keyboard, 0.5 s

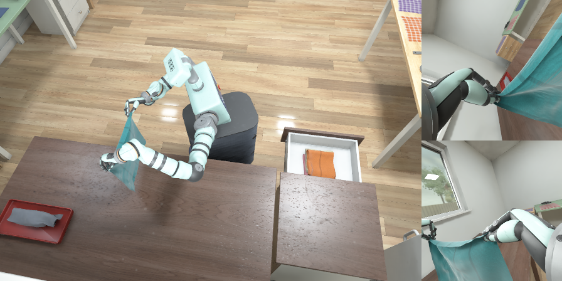R -456 1144 864, -25 29 -92, -94 -31 16, 0, tips 12 36 105, 21 41 105, 3 40 106. L -507 1142 573, -34 91 -24, 94 31 -16, 0, tips 12 -33 105, 19 -39 104, 5 -41 106. Base. Camera 2284, -4 85 52, 100 4 0

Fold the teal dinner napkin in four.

R> a11 f25 w2 L> a12 f24 w1
